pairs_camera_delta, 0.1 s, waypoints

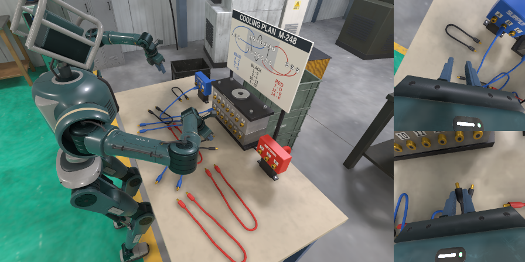R 61 28 1070, 43 43 79, 55 57 -61, 16. L -208 -361 1290, 26 50 83, 71 49 -51, 28. Base. Camera 808, 1 -75 -67

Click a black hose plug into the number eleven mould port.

R: position x=-12 y=-52 z=-42 rotation rx=+2.6 ry=+2.5 rz=-0.2 grip=-16 | L: position x=+0 y=+0 z=+0 rotation rx=+0.0 ry=+0.2 rz=+0.0 | base forward=+0 left=+0 turn_left=+0.0
